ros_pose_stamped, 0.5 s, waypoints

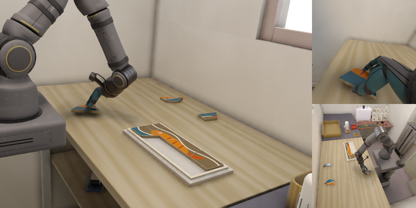R 324 139 24, -53 24 -81, 42 91 0, 29, tips 13 9 104, 13 66 105, 6 36 57. Base. Camera -73 -901 431, 52 79 -33, 85 -52 8
pose: {position: {x: 0.3235, y: 0.1392, z: 0.0240}, orientation: {x: -0.205, y: -0.930, z: -0.064, w: 0.300}}
gripper: {position: 0.0294}
thumb: {thumb_x: 0.0128, thumb_y: 0.0092, thumb_z: 0.1045}
index: {index_x: 0.0132, index_y: 0.0661, index_z: 0.1053}
middle: {middle_x: 0.0055, middle_y: 0.0364, middle_z: 0.0569}
base: {forward: 0.0000, left: 0.0000, turn_left: 0.000}

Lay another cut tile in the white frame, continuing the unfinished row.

pose: {position: {x: 0.3433, y: 0.0716, z: 0.0710}, orientation: {x: -0.310, y: -0.903, z: -0.089, w: 0.284}}
gripper: {position: 0.0144}
thumb: {thumb_x: 0.0138, thumb_y: 0.0234, thumb_z: 0.1026}
index: {index_x: 0.0146, index_y: 0.0518, index_z: 0.1031}
middle: {middle_x: 0.0055, middle_y: 0.0364, middle_z: 0.0540}
